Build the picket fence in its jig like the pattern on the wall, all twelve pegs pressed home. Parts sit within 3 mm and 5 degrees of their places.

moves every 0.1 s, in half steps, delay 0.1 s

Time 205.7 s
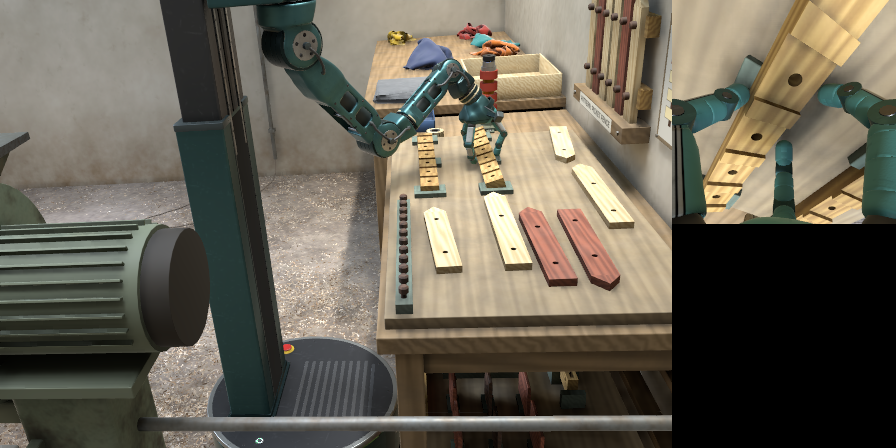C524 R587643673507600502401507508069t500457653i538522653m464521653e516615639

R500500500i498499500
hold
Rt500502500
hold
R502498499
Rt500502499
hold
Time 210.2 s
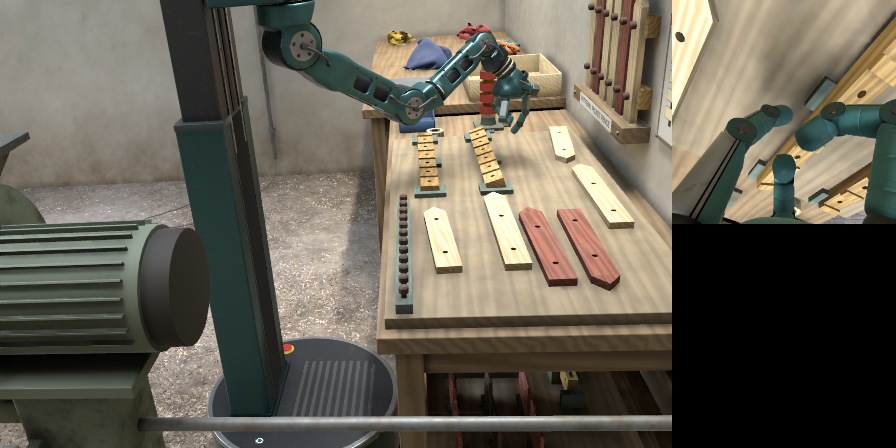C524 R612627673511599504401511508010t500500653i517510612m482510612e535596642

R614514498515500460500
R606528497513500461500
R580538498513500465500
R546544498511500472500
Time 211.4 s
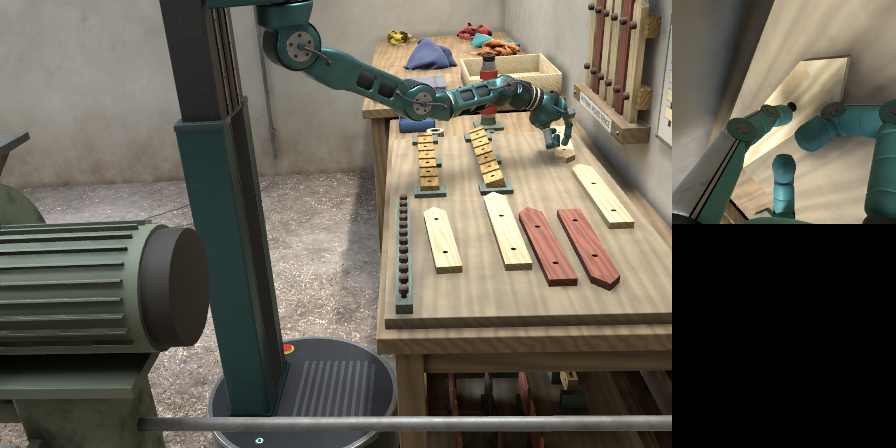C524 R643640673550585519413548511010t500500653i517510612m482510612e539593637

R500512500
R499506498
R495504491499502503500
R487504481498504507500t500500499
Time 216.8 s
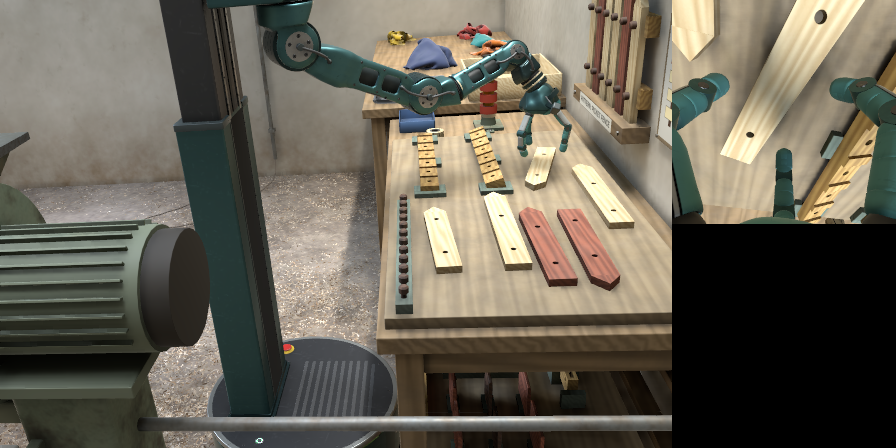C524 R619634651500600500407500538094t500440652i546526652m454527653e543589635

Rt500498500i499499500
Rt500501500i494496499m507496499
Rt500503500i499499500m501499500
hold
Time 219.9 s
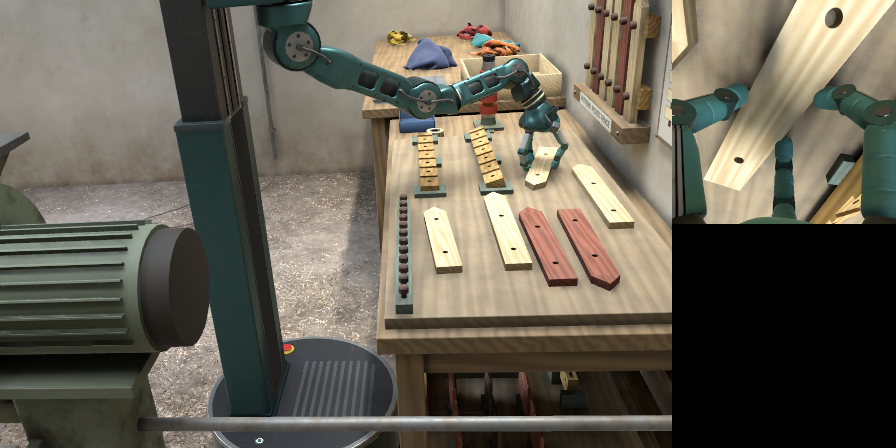C524 R619645651500600501407499538061t500457653i532519652m470518652e542591634

R499430503499506498500i493492498m505493498
R493418509499526498500i494492498m504492498
R482428515500546500500i495492498m504492498
R477448519498556501500i492495498m508495498
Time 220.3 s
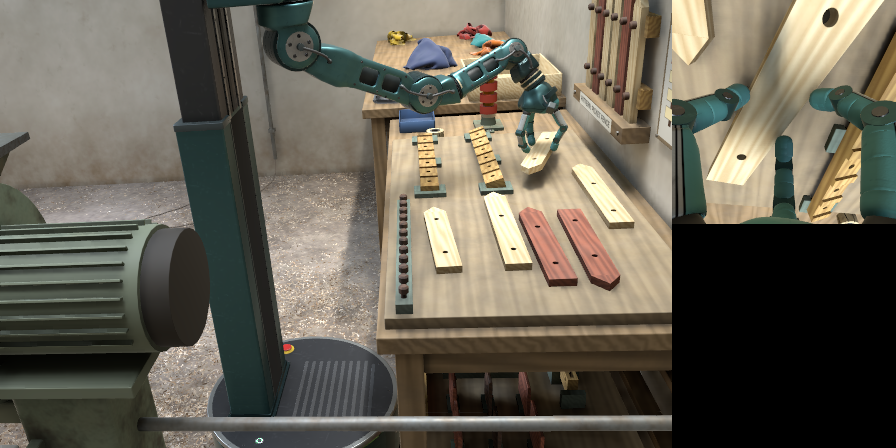C524 R618631652501600501413500549057t500457653i530517652m471517652e543588635

R475472520498558501500
R475486518498558501500
R476492515500560500500
R482490515504560499500
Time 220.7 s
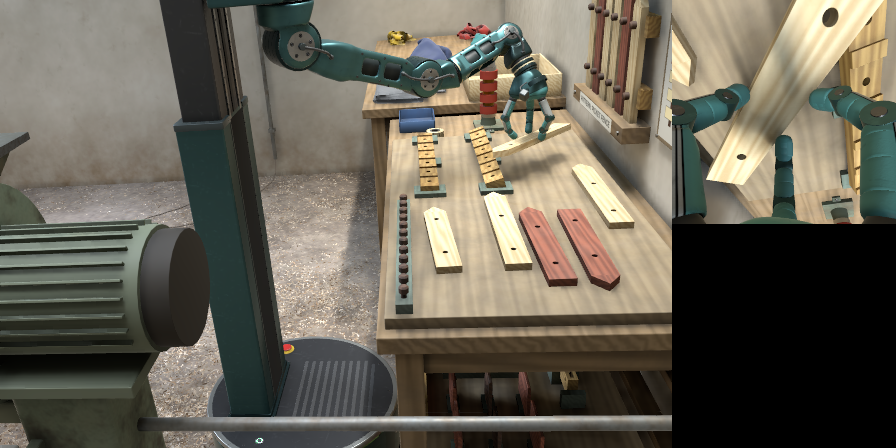C524 R613625656501600500442501581057t500457653i530517652m471517652e544580642

R485486518508558499500
R490484525514556497500
R495486532519556495500
R499490543522554492500
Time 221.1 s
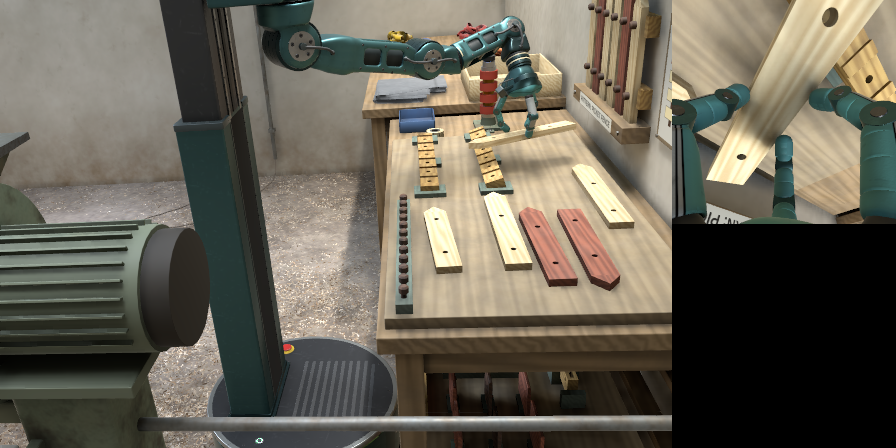C524 R610623661504600507482494598057t500457653i530517652m471517652e546570645

R502492551524554489500
R502496557526554488500
R503498559526554488500
R500500558524554491500
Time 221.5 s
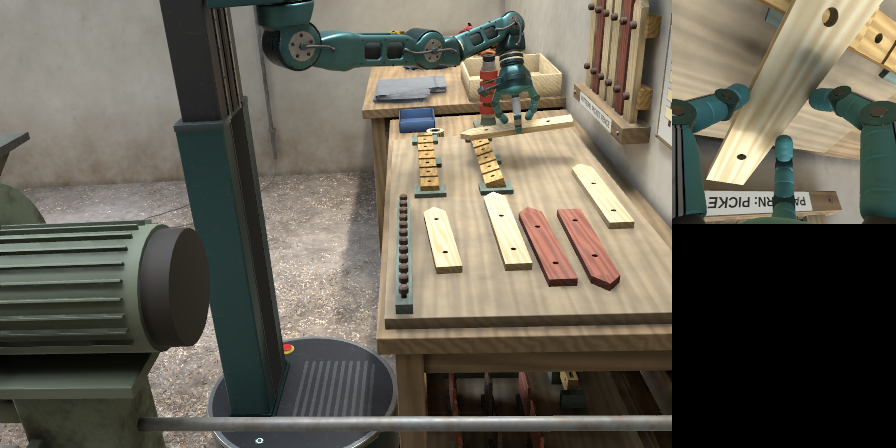C524 R611621673517596521521476595057t500457653i530517652m471517652e546565646

R497500556522554492500
R494500553521556494500
R490500553520556497500
R486500550519556499500
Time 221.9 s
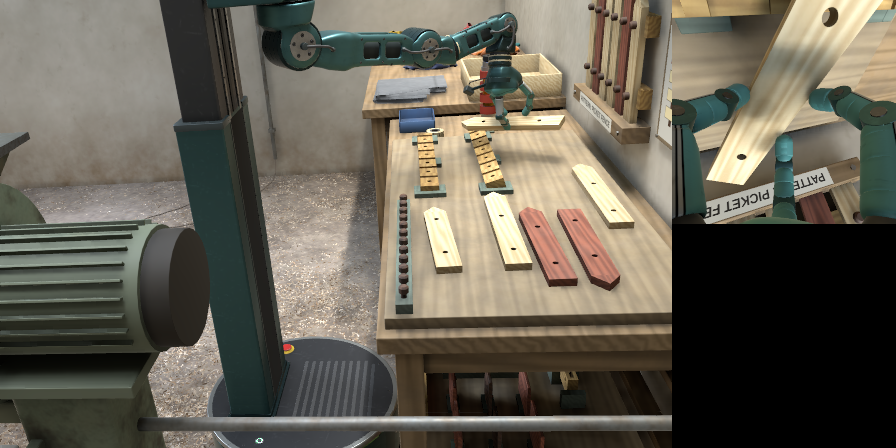C524 R610621685532591526554460574057t500457653i529517652m471517652e545565649

R483500545517558505500
R477498541515558507500
R473496536514558510500
R468498533511556513500
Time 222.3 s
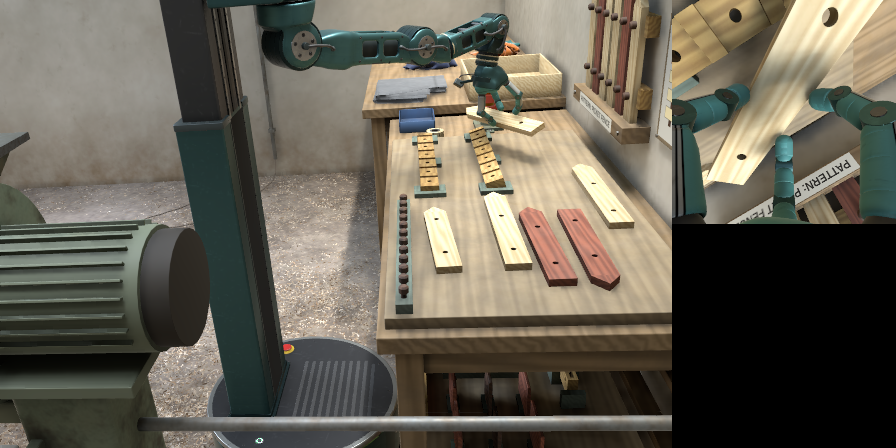C524 R606621695540589521581455539057t500457653i529517652m471517652e543564653

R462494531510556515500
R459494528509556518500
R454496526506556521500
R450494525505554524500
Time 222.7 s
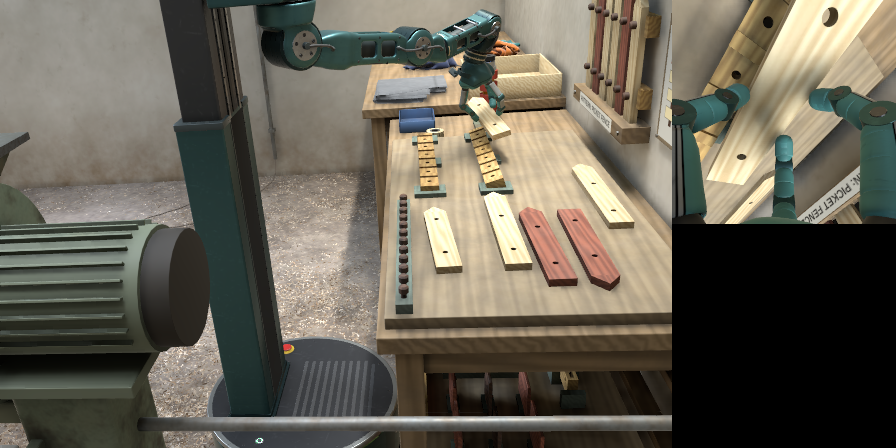C524 R598621701535593511594465499057t500457653i529517652m471517652e541564656

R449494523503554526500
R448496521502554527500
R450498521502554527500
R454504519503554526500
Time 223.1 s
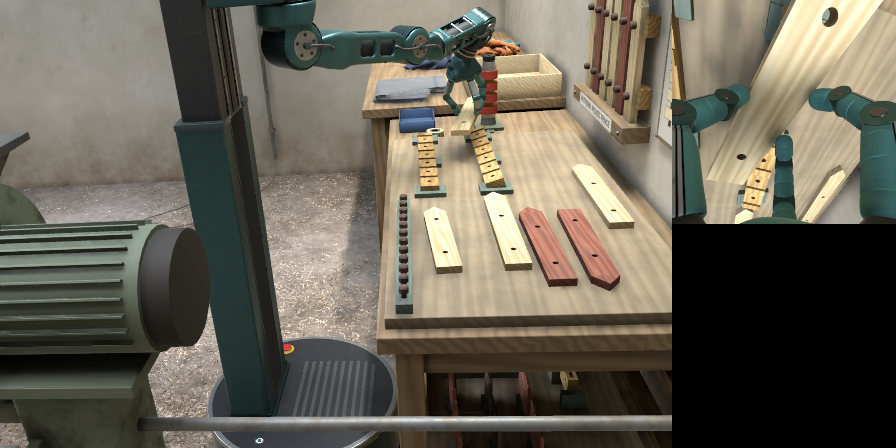C524 R586620706519598501590483460056t500457653i529517652m471517652e539564658

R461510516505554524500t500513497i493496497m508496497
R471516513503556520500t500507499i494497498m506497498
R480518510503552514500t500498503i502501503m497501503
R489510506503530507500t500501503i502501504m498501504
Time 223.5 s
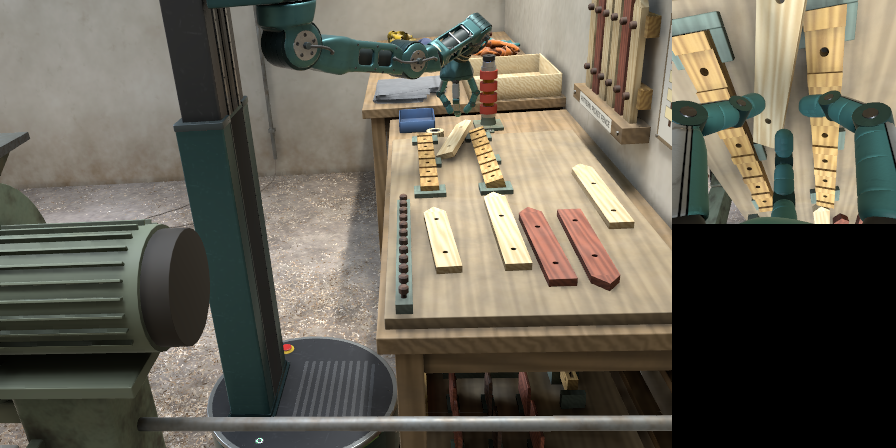C524 R578622710502600499568498427032t500473650i520512649m481511649e537572658

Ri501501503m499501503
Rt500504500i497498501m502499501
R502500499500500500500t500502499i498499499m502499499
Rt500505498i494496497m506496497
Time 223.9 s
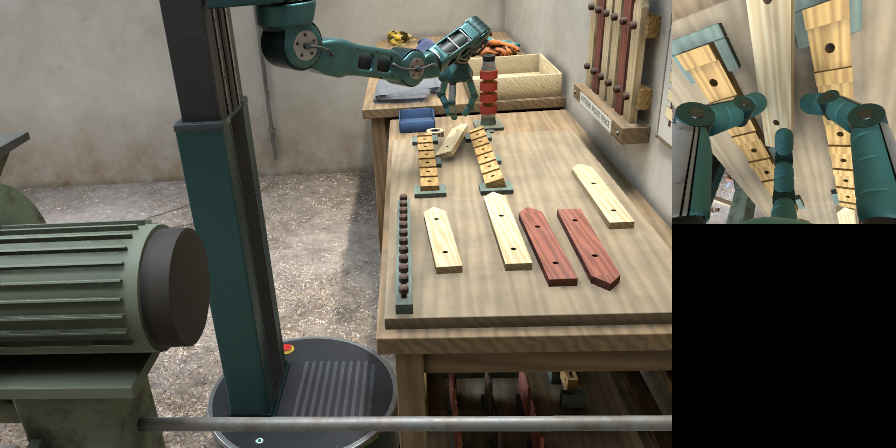C524 R577623710500600500562500421034t500474652i521512653m479512653e536577657

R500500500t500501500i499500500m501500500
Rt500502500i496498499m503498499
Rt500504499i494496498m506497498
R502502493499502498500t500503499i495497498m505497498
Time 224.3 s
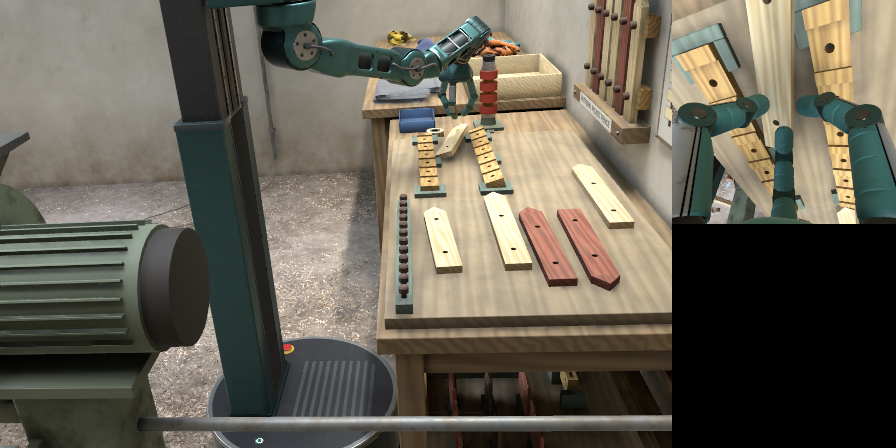C524 R577623710500600500562500421027t500476652i518510651m482510651e536577657

R504506475500504494500t500492501i507504501m493504501
R506512457500506489500t500479502i521512503m479512503
R507514444501510485500t500476501i525515502m475514502
R507516438500512483500
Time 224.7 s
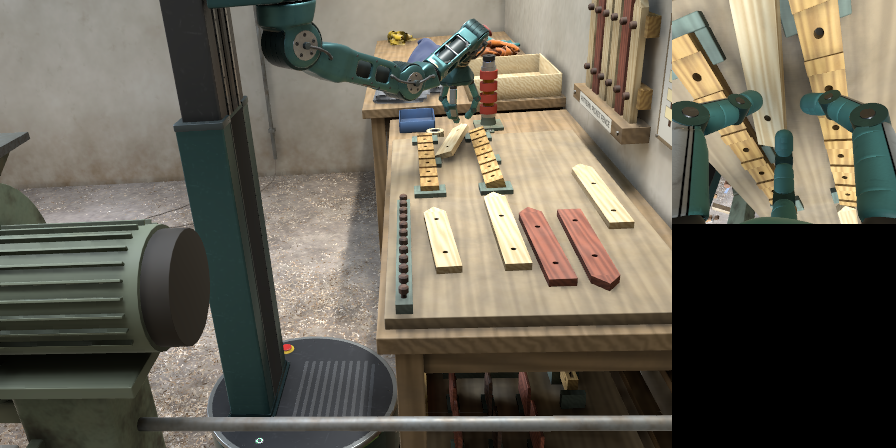C524 R578625704506600500559497419048t500465653i527515652m473516652e535585653

R507518433500512483500
R508518431500512483500
R510520430499512481500
R509520433499512481500
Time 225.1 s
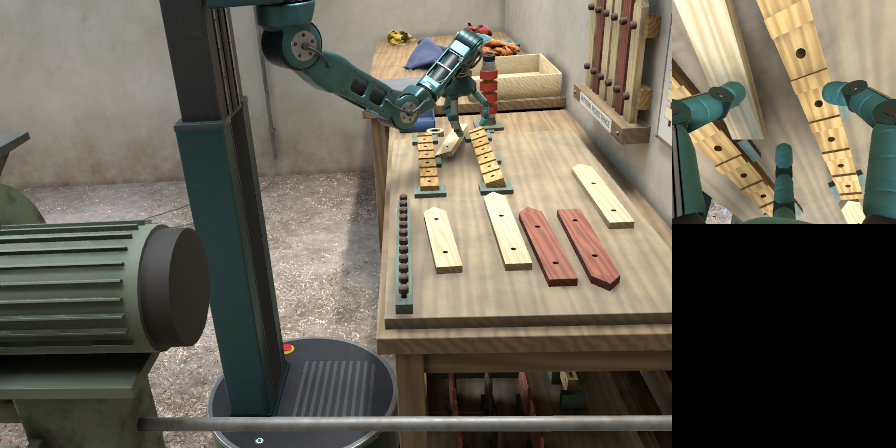C524 R580629690519598500550490414077t500453652i540523652m460523652e530600644

R508518435498512484500
R508516442499510485500
R507514450500508487500
R505510466498506490500
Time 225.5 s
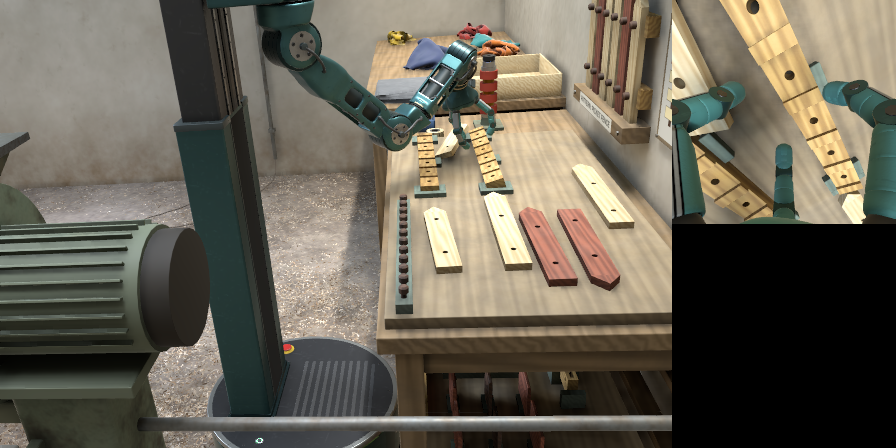C524 R583633676531595498541484410077t500453652i541523652m460523652e524611636

R503504484
hold
hold
hold
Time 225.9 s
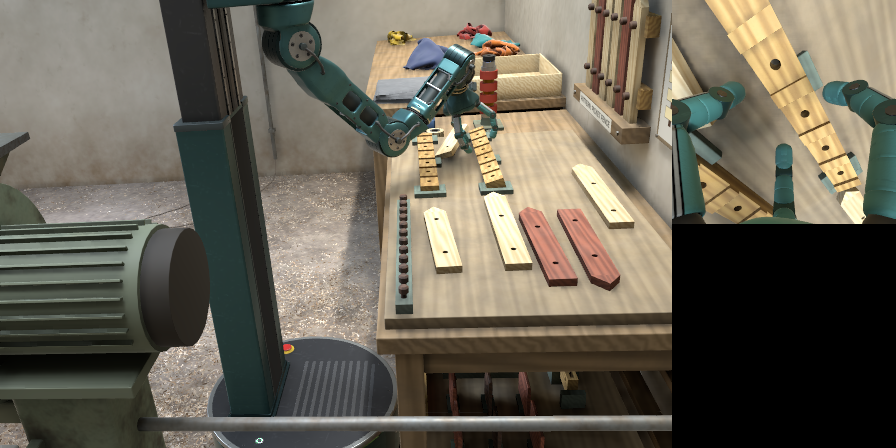C524 R583633673534594497539482410077t500453652i541523652m460523652e522613633

R504518500
R511534500503502501500
R513538500
R512532498500500500500
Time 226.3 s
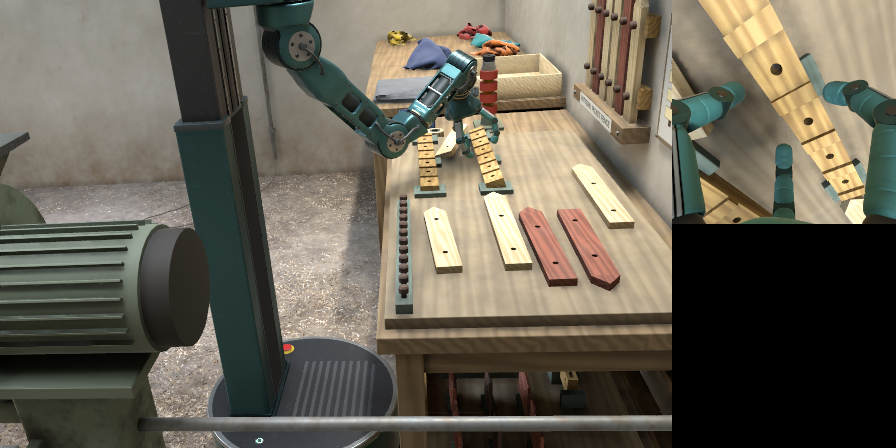C524 R585638673534594497538483409077t500453652i541523652m460523652e522614633

R510524498
R506516500
R502508499
hold
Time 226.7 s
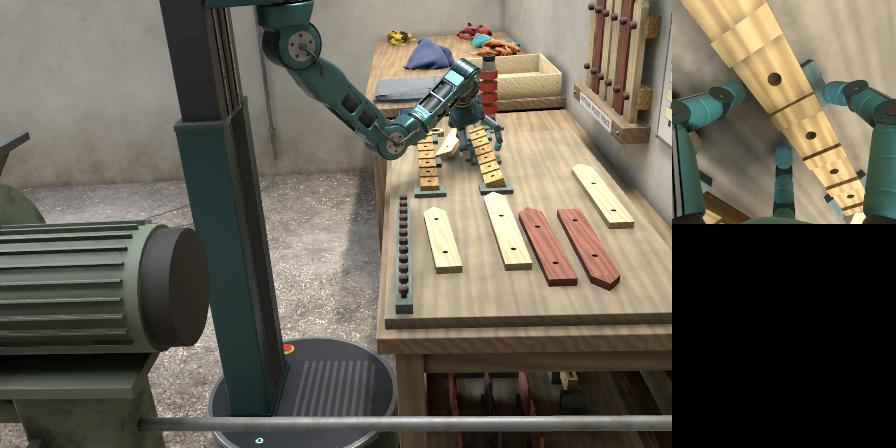C524 R587643673534594497539483409077t500453652i541523652m460523652e521615632

hold
R500500500t500503500i498499500m502499500
Rt500508500i493496500m507496500
Rt500512500i490494500m510494500
Rt500512500i490494500m510494500
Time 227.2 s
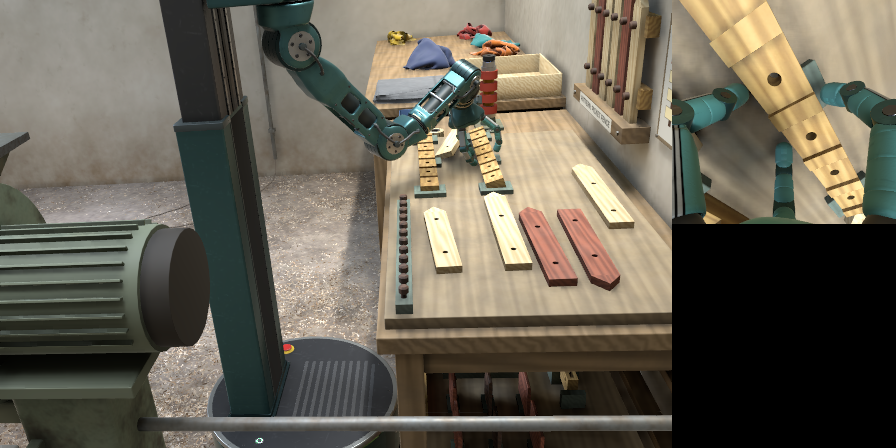C524 R587643673534594497539483409068t500458652i537521652m463521652e521615632

Rt500512500i501500500m510494500
Rt500512500m499500500
Rt500501499i496498499m502499499
Rt500501498i490494498m505497498
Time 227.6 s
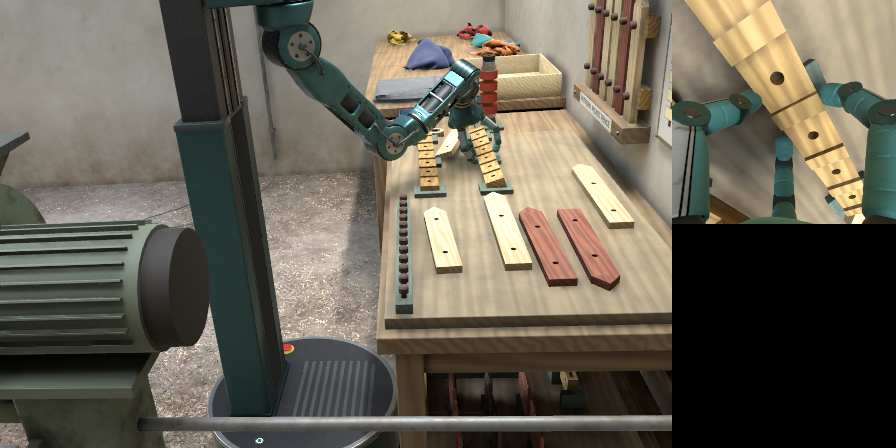C524 R586643673534594497539483409055t500470653i538522653m470517653e521615632

Rt500504497i485491497m510494497
Rt500507497i485491496m510494497
hold
Rt500506498m508496497
hold
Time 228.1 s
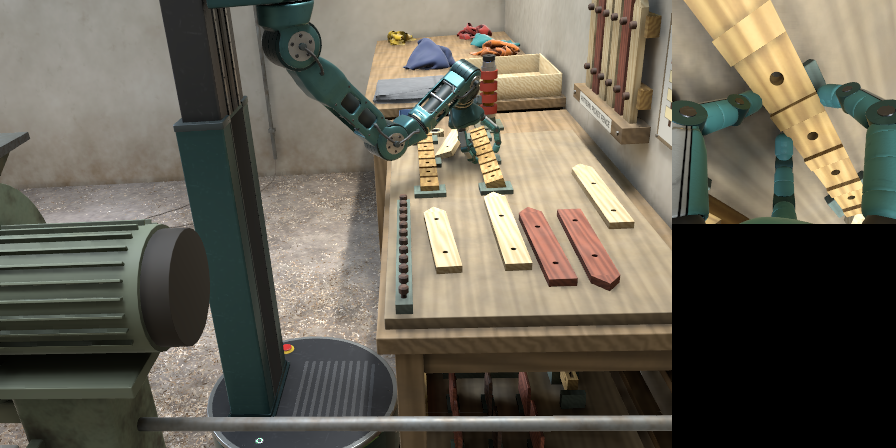C524 R586643673534594497539483409052t500470651i536521653m474515651e521615632

Rt500505499
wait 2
R500496500502500506500
R500494500502500510500
R502492499501500515500
R502490499502500516500
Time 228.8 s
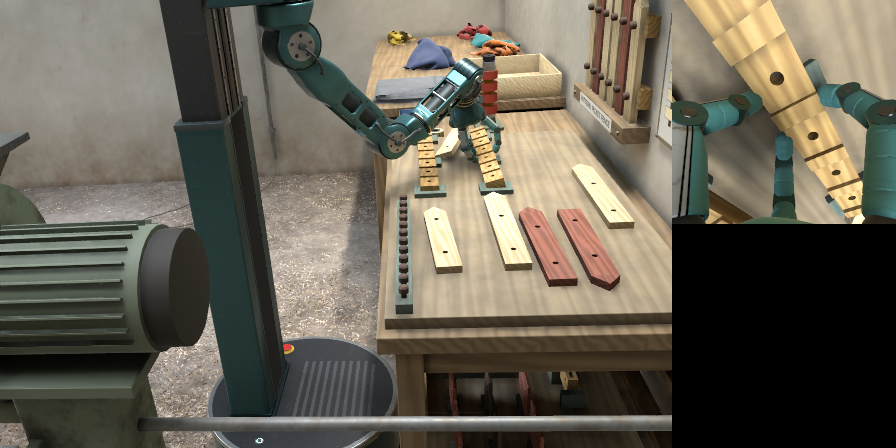C524 R586643673530595497539485409051t500470652i536521653m474515651e523614632

R502490499502500516500
R502490499501500515500
R500494500502500510500
hold
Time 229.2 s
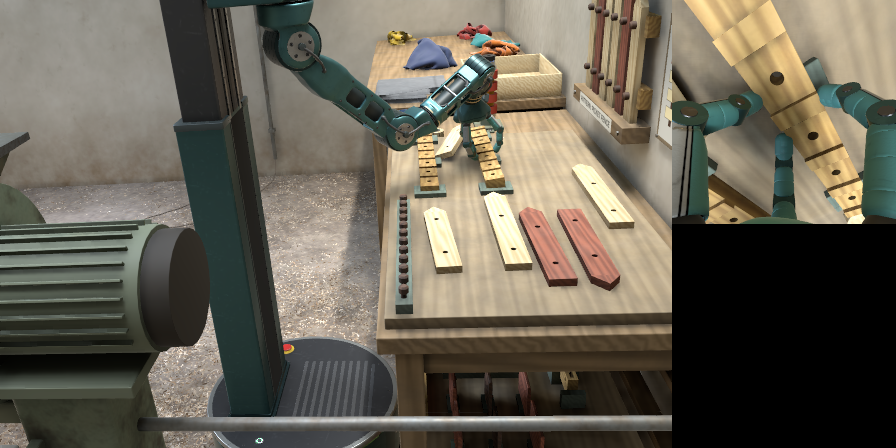C524 R586641673518598498541491409051t500470652i536521653m474515651e528609632

R498496501500500500500
hold
hold
hold
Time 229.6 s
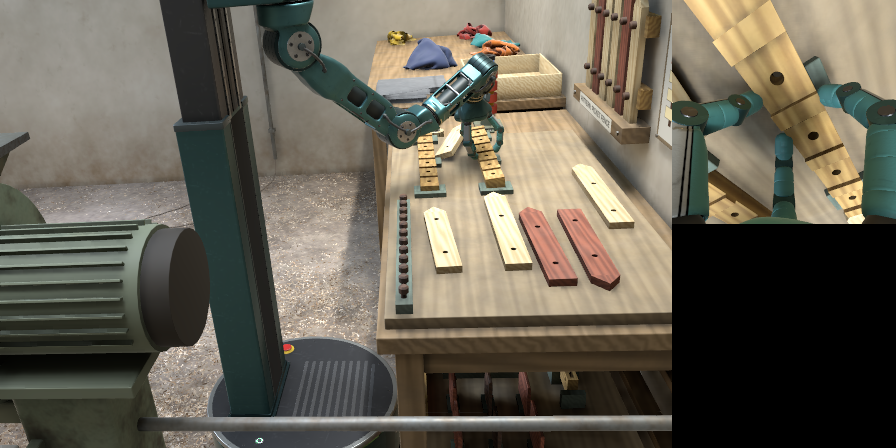C524 R586641673517599499541492409051t500470652i536521653m474515651e529608633

R498498501501500504500
R500498500501500508500
R500500500501500508500
R499500498501500508500
R499502498
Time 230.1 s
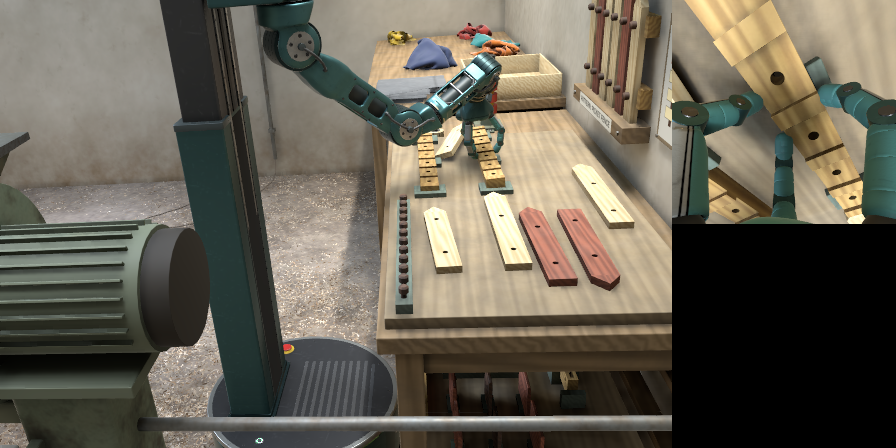C524 R587641673512599499541494409051t500470651i536521653m475515651e530607633

R500506500
R500510500
R500510500
hold
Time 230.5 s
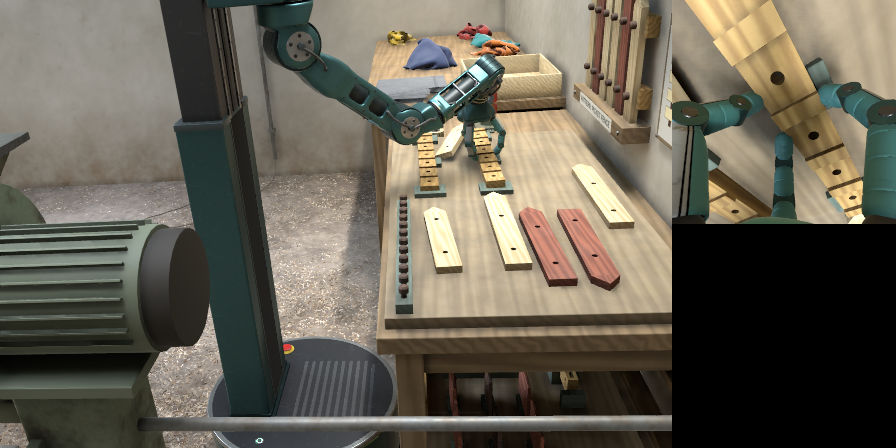C524 R587642673510599499542495409051t500470651i536521653m475515651e531606632

hold
hold
R500500500501500502500t500503499i486492497m504498499
Rt500495500i493496498m497502500
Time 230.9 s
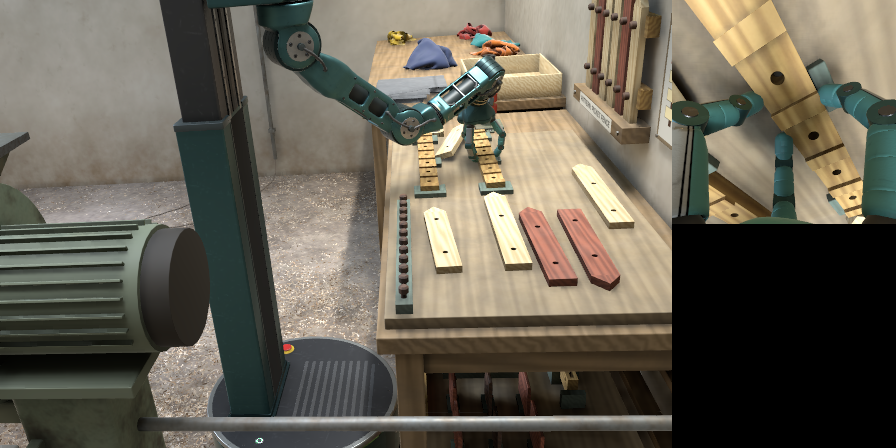C524 R587643673510600499542495409050t500470651i537521653m475515651e531606632

R500500500500500500500t500488501i500500499m489506502
Rt500486501i502501500m487508502
Rt500488501i502501500m487507501
R497500499t500495500i502501500m494503500
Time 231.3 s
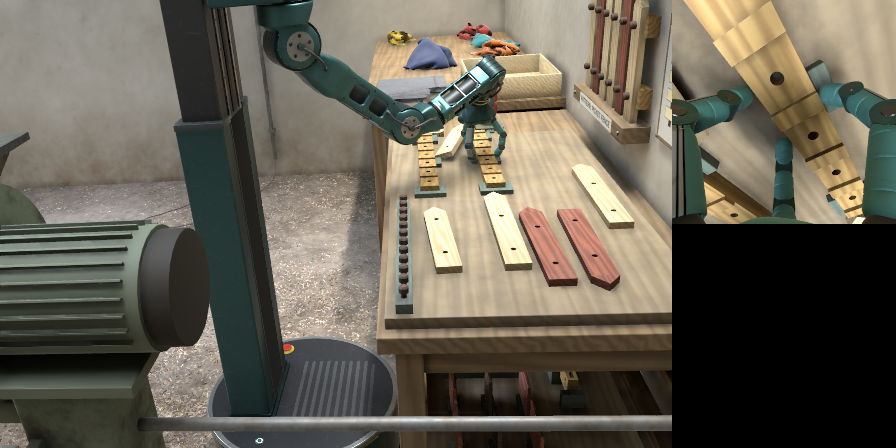C524 R587643673509600500542496409068t500458652i538522653m464521653e531606632

hold
hold
Ri499500500
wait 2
R502498499
hold
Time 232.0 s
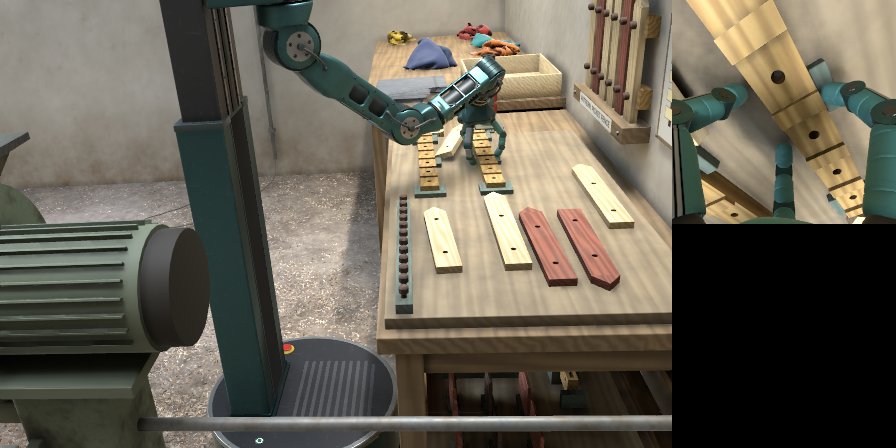C524 R587643673509600500542496409074t500455652i539523653m461523652e531606632

R502500499
hold
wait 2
R502500499
R502494499
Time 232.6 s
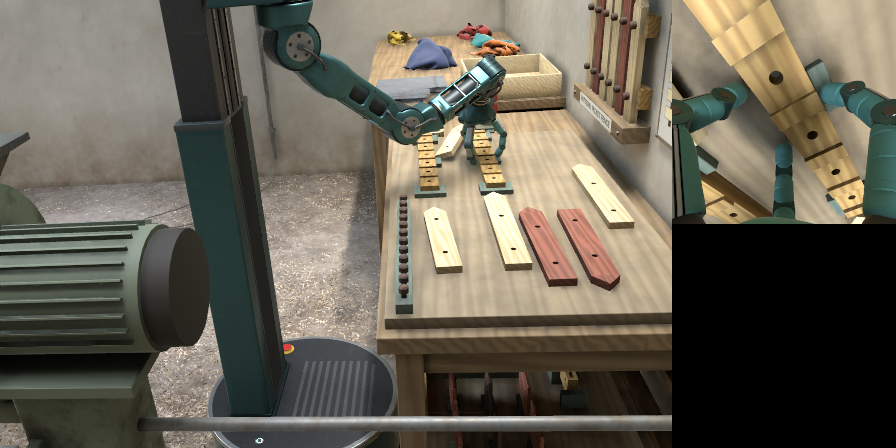C524 R587643673509600500542496409074t500455652i539523653m461523652e531606632

R500482500
R500470500
R500460500
R495456517500502500500t500497500i503501500m498501500
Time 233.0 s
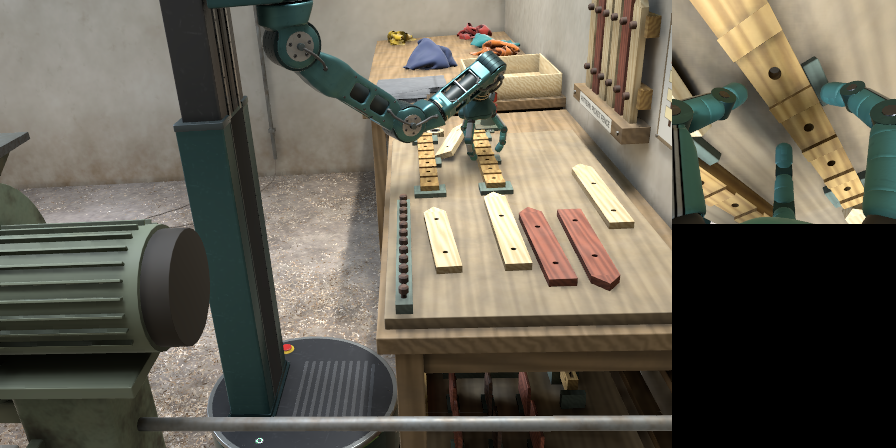C524 R587639673509600500542496409074t500455652i539523653m461523652e532605633

R486458543501508504500
R477468575499512503500
R467482602498516494500
R460494617496518489500
